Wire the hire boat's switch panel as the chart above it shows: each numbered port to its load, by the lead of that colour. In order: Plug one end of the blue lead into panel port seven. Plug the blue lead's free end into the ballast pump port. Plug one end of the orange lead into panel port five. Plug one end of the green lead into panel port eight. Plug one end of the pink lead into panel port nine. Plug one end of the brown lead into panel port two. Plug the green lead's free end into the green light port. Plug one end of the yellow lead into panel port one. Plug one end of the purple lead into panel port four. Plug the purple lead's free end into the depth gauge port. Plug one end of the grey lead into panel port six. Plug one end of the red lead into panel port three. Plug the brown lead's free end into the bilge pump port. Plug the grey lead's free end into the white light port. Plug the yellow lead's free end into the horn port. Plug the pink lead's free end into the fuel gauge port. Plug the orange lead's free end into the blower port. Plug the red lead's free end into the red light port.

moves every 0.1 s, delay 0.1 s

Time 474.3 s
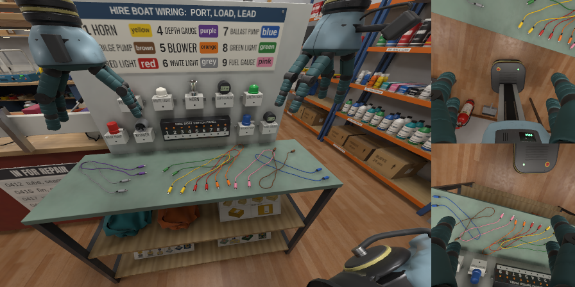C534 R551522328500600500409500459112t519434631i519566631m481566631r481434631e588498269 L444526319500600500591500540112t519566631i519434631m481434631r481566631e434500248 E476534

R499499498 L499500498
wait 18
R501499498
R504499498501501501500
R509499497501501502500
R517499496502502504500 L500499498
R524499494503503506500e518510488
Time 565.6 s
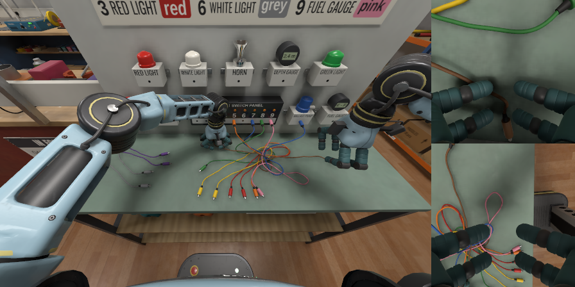C548 R581581313500600500492500400026t519479609i519521609m481521609r481479609e626545255 L500623358499600500401499485020t519518609i519482609m481481609r481518609e450545304 E500548

hold
L497502500500501499500t500495500i500505500m500505500r500495500
L496505501500502499500
L496510501500503499500t500495500i500505500m500505500r500495500
L497512501t500495500i500505500m500505500r500495500
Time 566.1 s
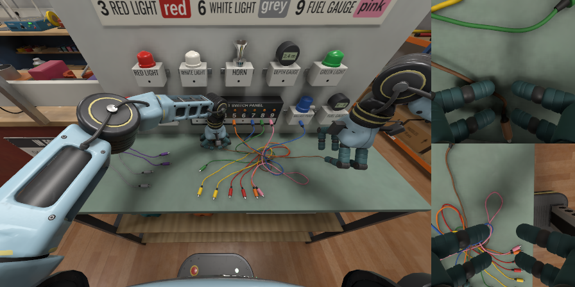C548 R580581313500600500492500400026t519479609i519521609m481521609r481479609e626545255 L500624358500600500401500486014t519515609i519485609m481484609r481515609e450545304 E500548

L498511500500502500500t500495500i500505500m500505500r500495500
L498507499t500495500i500505500m500505500r500495500
Lt500495500i500505500m500505500r500495500
Lt500495500i500505500m500505500r500495500
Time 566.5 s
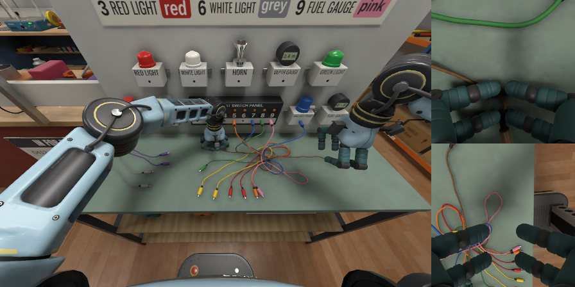C548 R580581313500600500492500400026t519479609i519521609m481521609r481479609e626545255 L499627359500600500401500488004t519509609i519490609m481489609r481510609e450548304 E500548

Lt500495501i500505501m500504501r500496501
Lt500495500m500505500r500495500
Lt500495500i500505500m500505500r500495500
Li500506499m500506499r500494499
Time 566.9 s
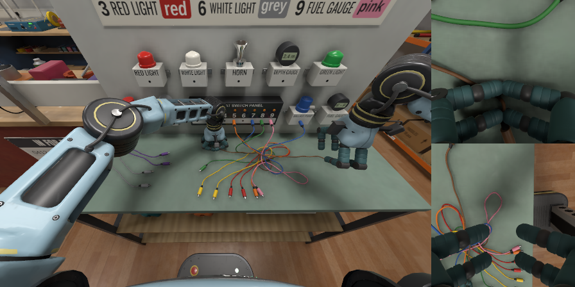C548 R580581313500600500492500400026t519479609i519521609m481521609r481479609e626545255 L499627359500600500401500489000t519505610i519493610m481493609r481507609e450548305 E500548

Lm500501499r500499499
L499503499i500507498
L499500496500498500500t500496497i500505496m500505496r500495496
L498498492500496500500t500493494i500509492m500510492r500490492
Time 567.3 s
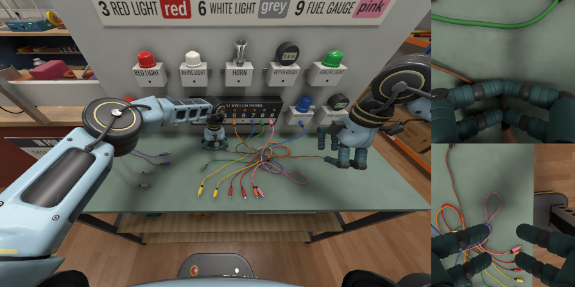C548 R580582314500600500492500400026t519479609i519521609m481521609r481479609e626545255 L499627359500600500401500489000t519504611i519493611m481493611r481507611e450547305 E500548

L497497485500492500500t500490491i500514488m500514488r500486488
L495496478500488500500i500514488m500514488r500486488
L494496473500486500500
L494498472500485500500
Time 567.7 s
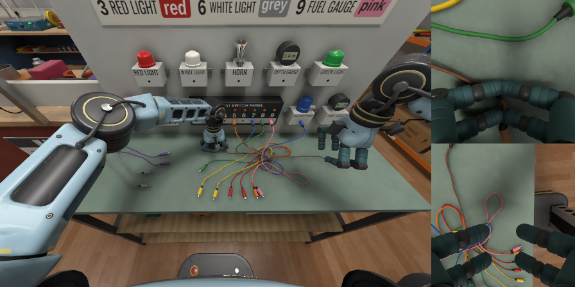C548 R580581313500600500492500400026t519479609i519521609m481521609r481479609e626545254 L498626355500600500402500481000t519503610i519493610m481494610r481505610e447544304 E500548

L495500477500488500500
L496500484500491500500
L497500491
hold
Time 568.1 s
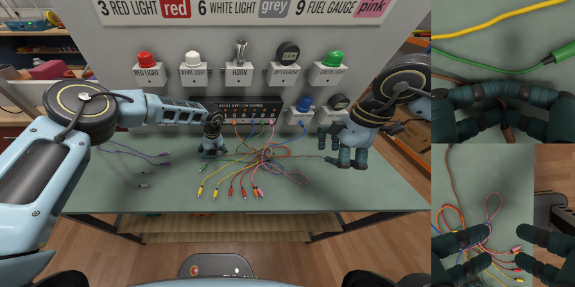C548 R580581313500600500492500400026t519479609i519521609m481521609r481479609e626545255 L497626347500600501406500467000t519503610i519493610m481494610r481505610e442538304 E500548

hold
hold
hold
hold
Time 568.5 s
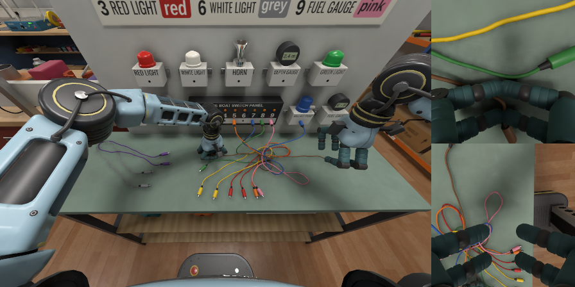C548 R580581313500600500492500400026t519479609i519521609m481521609r481479609e626545255 L497626346500600500406500465000t519503610i519493610m481494610r481505610e441538304 E500548

hold
hold
hold
hold
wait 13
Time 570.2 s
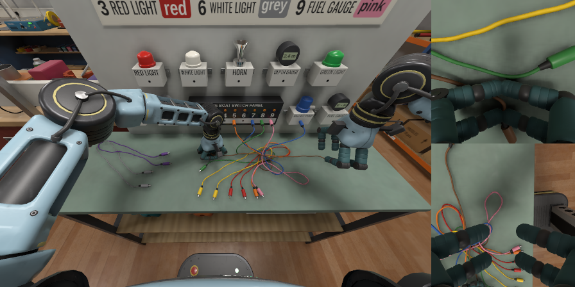C548 R580581313500600500492500400026t519479609i519521609m481521609r481479609e626545255 L497626346500600500406500465000t519503610i519493610m481494610r481505610e441538304 E500548

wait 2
Lt500492493i500513489m500513489r500487489
Lt500498495i500506493m500506493r500494493
Lt500508499i500496498m500495498r500506498
Lt500513499i500489499m500489499r500512499
Lt500512501i500489501m500488500r500513500
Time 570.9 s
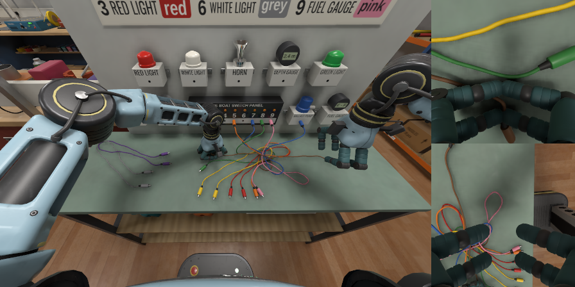C548 R580581313500600500492500400026t519479609i519521609m481521609r481479609e626545255 L497626346500600500406500465000t519506608i519493608m481493609r481506609e441538304 E500548

Li500492501m500492501r500509501
hold
Lr500501500
hold
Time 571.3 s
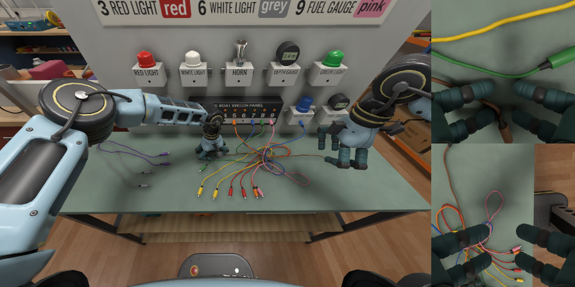C548 R580581313500600500492500400026t519479609i519521609m481521609r481479609e626545255 L497626346500600500406500465018t519517609i519483609m481483609r481518609e441538304 E500548

hold
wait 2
L499499499
L499497499
L499494499
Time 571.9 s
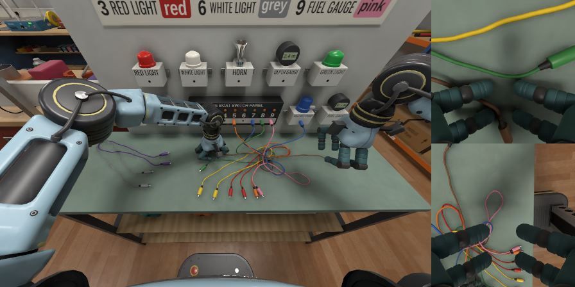C548 R580581313500600500492500400026t519479609i519521609m481521609r481479609e626545255 L497626346500600500406500465019t519517609i519483609m481483609r481518609e441538304 E500548

L499488500500498500500
L498484503500494500500
L496486510499483500500e512486496
L494491516499474500500e529478492
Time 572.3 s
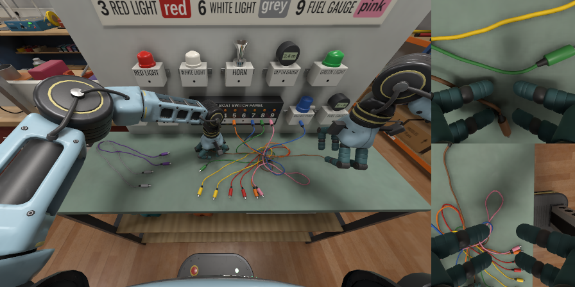C548 R580581313500600500492500400026t519479609i519521609m481521609r481479609e626545255 L497624346500600500407500464019t519517609i519483609m481483609r481518609e441536303 E500548

L492496519500471500500e538477490
L493496519501475500500e534484491
L495497513501484499500e521493495
hold
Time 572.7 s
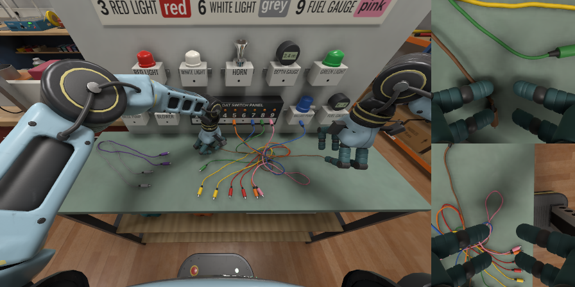C548 R580581313500600500492500400026t519479609i519521609m481521609r481479609e626545255 L495621352500600499422499437019t519517609i519483609m481483609r481518609e451529301 E500548

hold
L499499499500500500500
hold
hold
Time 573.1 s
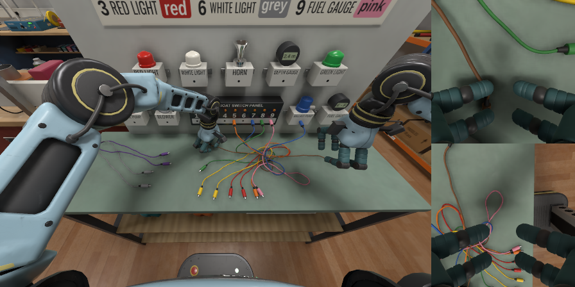C548 R580581313500600500492500400026t519479609i519521609m481521609r481479609e626545255 L494621354501600499427500432019t519517609i519483609m481483609r481518609e453529300 E500548

hold
hold
hold
L499500498
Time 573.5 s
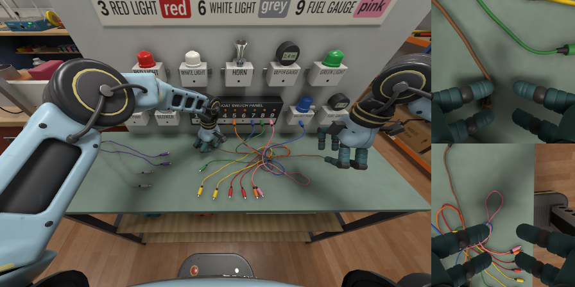C548 R580582313500600500492500400026t519479609i519521609m481521609r481479609e626545255 L494621354501600499427500432019t519517609i519483609m481483609r481518609e453529300 E500548

hold
hold
hold
L501500500501506500500
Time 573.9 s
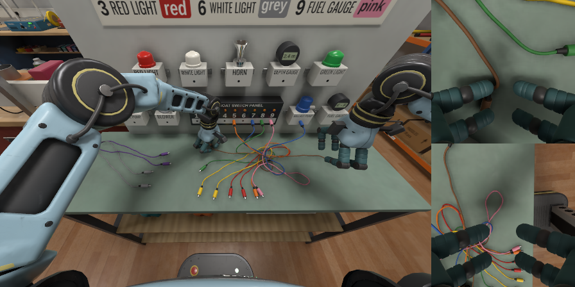C548 R580581313500600500492500400026t519479609i519521609m481521609r481479609e626545255 L494621354501600499427500432019t519517609i519483609m481483609r481518609e453529300 E500548

L503501503501512500500e498511504
L505503506501520501500e495521507
L506505509501524501500e494528509
L504506508501520500500e496524507
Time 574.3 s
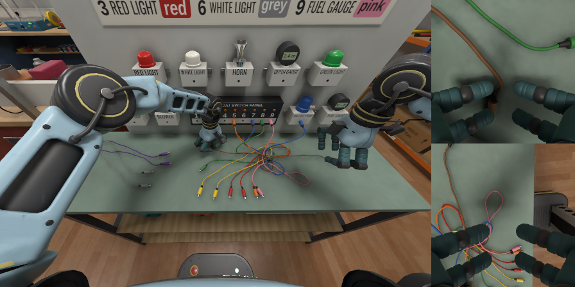C548 R580581313500600500492500400026t519479609i519521609m481521609r481479609e626544255 L496621355500600500417500444019t519517609i519483609m481483609r481518609e453531301 E500548

L502506505501513500500e498518505
hold
hold
hold
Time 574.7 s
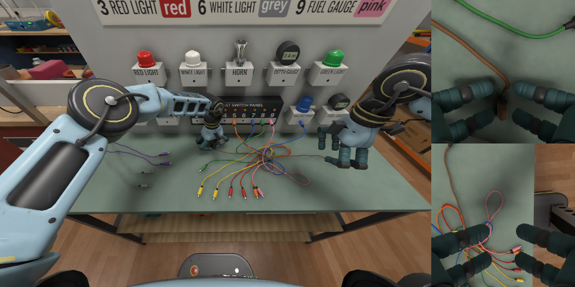C548 R580581313500600500492500400026t519479609i519521609m481521609r481479609e626545254 L497623357499600501409500458019t519517609i519483609m481483609r481518609e451538303 E500548

hold
L500504499t500495500i500505500m500505500r500495500
L500509499499499499500
L500512499t500495500i500505500m500505500e501515503
L499512499499498499500t500495500i500505500m500505500r500495500e498516503
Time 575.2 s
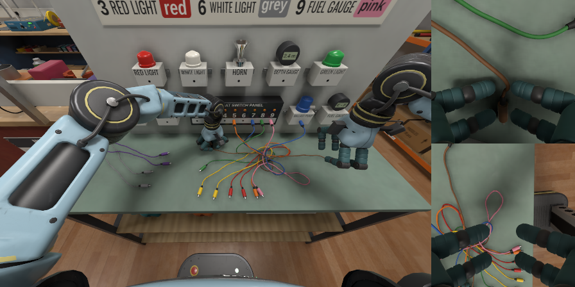C548 R580581313500600500492500400026t519479609i519521609m481521609r481479609e626545255 L497624357500600500409500458013t519514609i519485609m481485609r481515609e451539303 E500548

L499508499t500495500i500505500m500505500r500495500
Lt500495500i500505500m500499500r500500501
Lt500495500i500505500m500499500r500501500
Lt500495500i500505500
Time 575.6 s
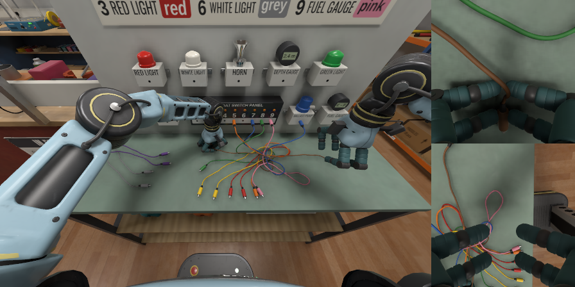C548 R580581313500600500492500400026t519479609i519521609m481521609r481479609e626545255 L497627358500600500410500456001t519508609i519491609m481488609r481512609e451542304 E500548

Lt500495500i500505500
Lt500495500i500505500
Lt500495500
Li500506499
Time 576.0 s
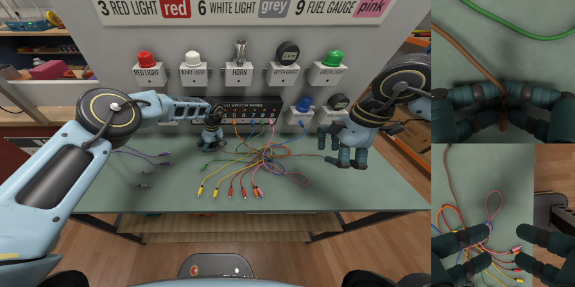C548 R580581313500600500492500400026t519479609i519521609m481521609r481479609e626545255 L497627358501600500410500456000t519505610i519493610m481487609r481513609e451542304 E500548

Li500506499
L499502498
L499493493t500497497i500504496m500503498r500497498
L499481488501502501500t500494494i500509493m500508495r500492495
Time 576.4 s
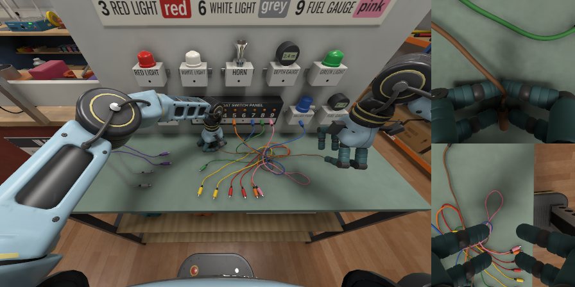C548 R580581313500600500492500400026t519479609i519521609m481521609r481479609e626545255 L497627358501600499410500456000t519504611i519493611m481487609r481513609e451542304 E500548

L498461486501510500500t500491491i500514488m500512491r500488491
L497444486501516500500t500490492i500514488m500512492r500488492
L498431490500508500500m500511492
L498426492499498500500t500491493r500490493
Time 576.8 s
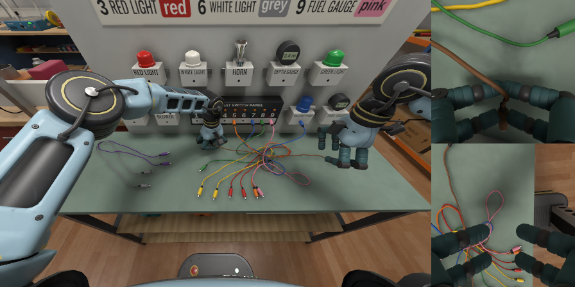C548 R580581313500600500492500400026t519479609i519521609m481521609r481479609e626545254 L497616354501600501407501464000t519503609i519493610m481489608r481511607e446533302 E500548

L493436482500506500500
L487454469501522501500
L483478468502530501500
L484497480501526501500
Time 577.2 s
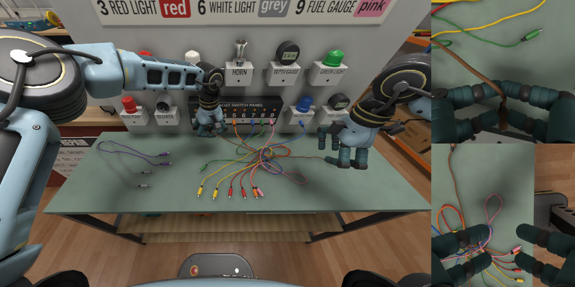C548 R580581313500600500492500400026t519479609i519521609m481521609r481479609e625544254 L495595348500600502404501473000t519503609i519493610m481489608r481511607e440520297 E500548

L489511502500517500500
L494516520500510500500
L498514525
L499508520500502500500
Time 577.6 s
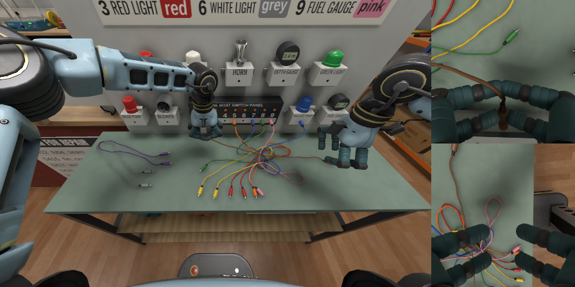C548 R581581313500600500492500400026t519479609i519521609m481521609r481479609e626545255 L491596347501600503400501497000t519503609i519493610m481489608r481511607e435520297 E500548

L499502511
L498500503
hold
hold
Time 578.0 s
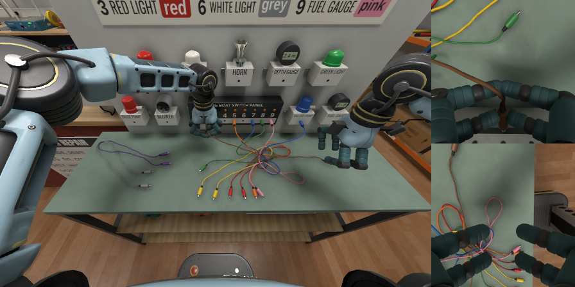C548 R580581313500600500492500400026t519479609i519521609m481521609r481479609e626545254 L491598352500600502400500499000t519503609i519493610m481489608r481511607e438523299 E500548

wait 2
L499499499
L499499500
L499498500
hold
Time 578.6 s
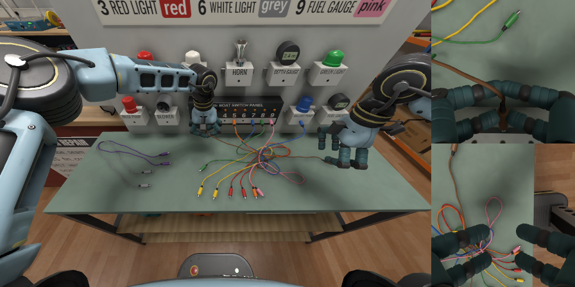C548 R580581313500600500492500400026t519479609i519521609m481521609r481479609e626545255 L491598352500600503400500499000t519503609i519493610m481489608r481511607e438523299 E500548

hold
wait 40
L499500503502501500500t500490492i500515487m500512491r500488491
L499500507503502500500t500489491i500517485m500514489r500487490
L498500512504502500500t500489490i500517484r500486489
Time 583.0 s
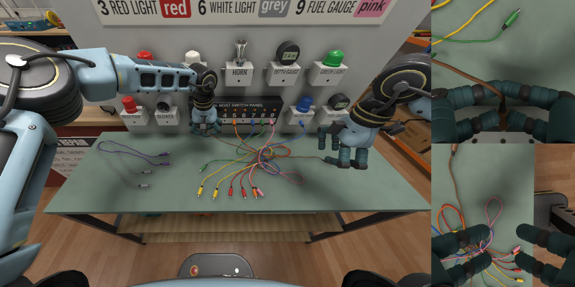C548 R580581313500600500492500400026t519479609i519521609m481521609r481479609e626545255 L491598353500600504400500499000t519503609i519493610m481489608r481511607e438523299 E500548

L498500515504502501500
L498501515503502500500
L499501513
L499501512
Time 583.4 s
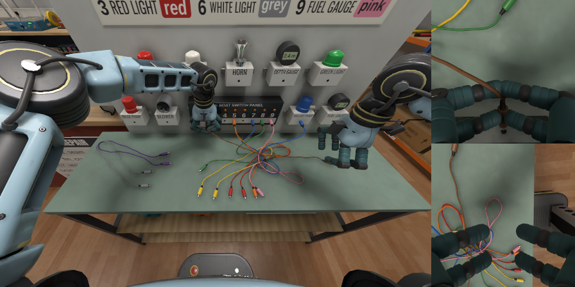C548 R580581313500600500492500400026t519479609i519521609m481521609r481479609e626545255 L491599358500600507400500502000t519503609i519493610m481490607r481509607e439525300 E500548

L499501514501500500500
L499502513r500489491
Lm500508494r500492495
L499498497t500489490i500518484
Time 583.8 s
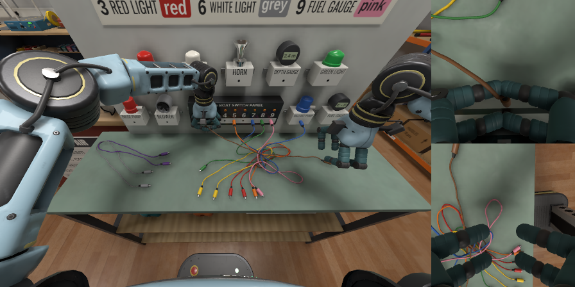C548 R580582313500600499492499400026t519479609i519521609m481521609r481479609e626544254 L491599362500600507400500502000t519503609i519493610m481495604r481505604e442528300 E500548

L498497492t500489491i500516486m500507495r500494496
L499498491t500490492i500516487m500507495
L499499491t500492495i500512492m500503499r500498499
L499499493t500493495i500511492m500502499r500499499
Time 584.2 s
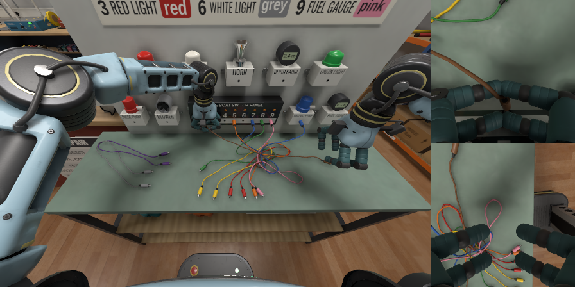C548 R580581313500600500492500400026t519479609i519521609m481521609r481479609e626545255 L491599361500600508400500502000t519503609i519493610m481494605r481505604e441527300 E500548

Lr500498499
Lt500492494i500512490m500503497
Li500513490m500504497r500497498
L499499499r500496498
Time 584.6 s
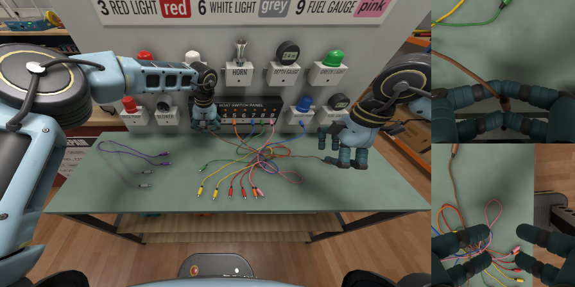C548 R580581313500600500492500400026t519479609i519521609m481521609r481479609e626545255 L491599359500600508400500502000t519503610i519493610m481494606r481506605e440526300 E500548

Lr500496497
Lt500491493i500514489m500505497
L499499497m500505496r500495497
L498500493499500500500
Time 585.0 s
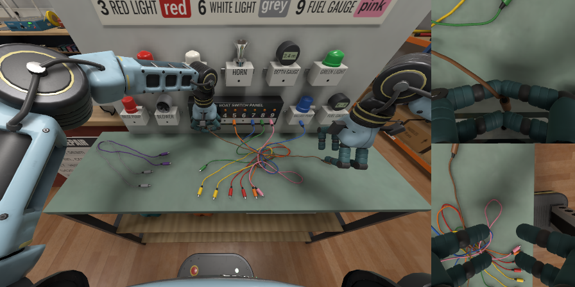C548 R580581313500600500492500400026t519479609i519521609m481521609r481479609e626545255 L491599359500600508400500502000t519503610i519493610m481494605r481506605e440526300 E500548

L497502487498499500500m500505496
L496507480497497500500i500515488m500506496r500495496
L494516476496495500500t500490492m500506495
L491528476495492500500i500516487r500494495
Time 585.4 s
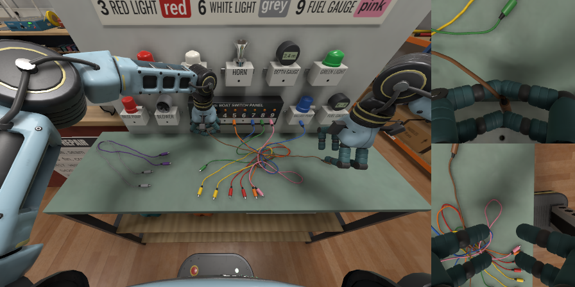C548 R580581313500600500492500400026t519479609i519521609m481521609r481479609e626545255 L490600355500600506400500500000t519503610i519493610m481494605r481506605e438525299 E500548

L490539480495491499500
L490544484496492499500m500507495
L492542489497494499500i500516486r500493495
L494536493t500489491i500517486m500507494
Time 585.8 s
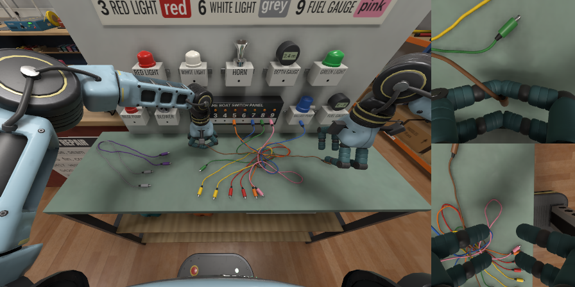C548 R580581313500600500492500400026t519479609i519521609m481521609r481479609e626545255 L488613349500600501400500491000t519503610i519493610m481495605r481505605e435527300 E500548

L496527496
L498518498m500508494
L499510499i500518485r500492494
Lt500488490i500519483m500509492r500491493
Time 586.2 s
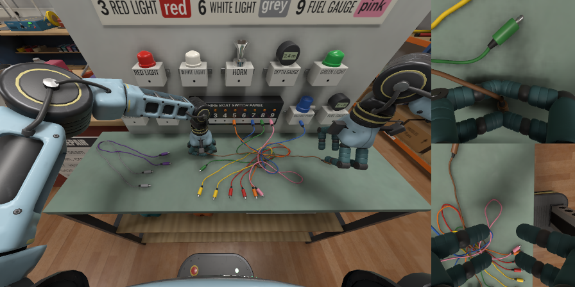C548 R580581313500600500492500400026t519479609i519521609m481521609r481479609e626545254 L487622347500600499401500489000t519503610i519493610m481495605r481505605e435532302 E500548

hold
hold
hold
Lt500489490i500518484m500508493r500492494
Lt500499496i500508492m500500499r500500499
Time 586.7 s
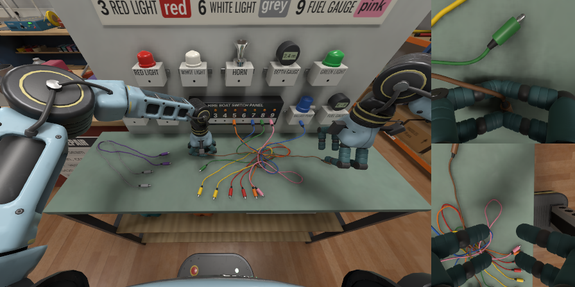C548 R580581313500600500492500400026t519479609i519521609m481521609r481479609e626545255 L487623348500600500401500489000t519503610i519493610m481495605r481505605e436532302 E500548

Lt500515501i500491499m500487504r500513505
Lt500523502i500480501m500479506r500521506
Lr500520505
Lt500512501r500513503
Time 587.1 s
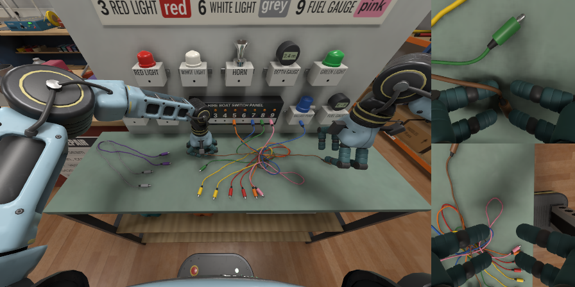C548 R580581313500600500492500400026t519479609i519521609m481521609r481479609e626545255 L487623348500600500401500489020t519519611i519483610m481482610r481518609e435532302 E500548

hold
Lt500502500
L499500499
Lm500499500
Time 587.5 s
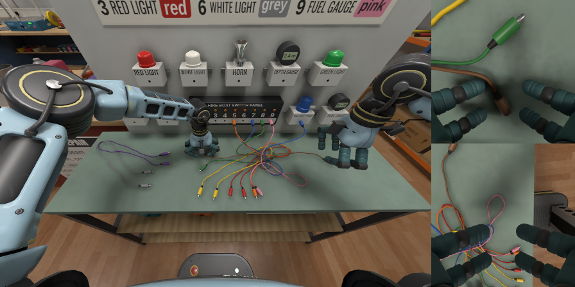C548 R580581313500600500492500400026t519479609i519521609m481521609r481479609e626545255 L487623348500600500401500489037t519527611i519474611m481474611r481527611e436532302 E500548

hold
L499500499501500501500
L499501499
L499501500
L499502500
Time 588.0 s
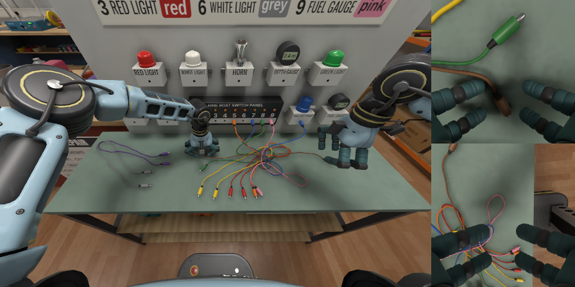C548 R580581313500600500492500400026t519479609i519521609m481521609r481479609e626545255 L487623348500600500401500489037t519527611i519474611m481473611r481527611e436532302 E500548

L499502500
L499503500
L499503501
hold
